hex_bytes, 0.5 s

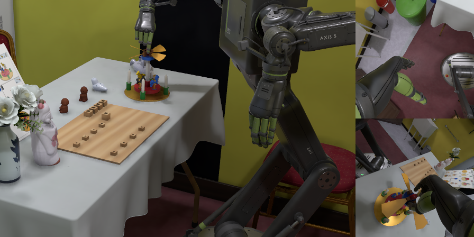R -75 704 2244, 0 100 -1, -2 -1 -100, 21, tips 15 24 125, 15 75 124, 6 44 74, -10 40 66, -21 39 60. L 264 605 1358, 38 83 42, 55 -56 62, 96, tips 15 12 123, 21 -106 124, 4 -106 125, -13 -107 122, -28 -104 102. Base. Camera 1635, 2 41 91, 100 -6 0

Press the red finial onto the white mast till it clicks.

80080782C800800800CDF8008008008017E7806800800800800800800800800800804802800800800800000800800800800800800800800800800800800800800800800800800
